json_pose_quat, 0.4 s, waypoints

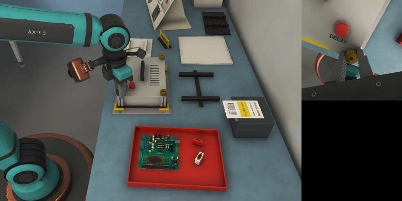R 403 164 72, 0 0 -100, 68 -73 0, 23. Camera 582 -466 671, -8 70 -70, 99 11 0
{"arm": {"position": [0.403, 0.164, 0.072], "rotation": [0.000, -0.930, -0.367, 0.000], "gripper": 0.023}}

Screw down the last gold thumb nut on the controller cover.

{"arm": {"position": [0.403, 0.164, 0.071], "rotation": [0.001, -0.900, -0.436, 0.000], "gripper": 0.033}}
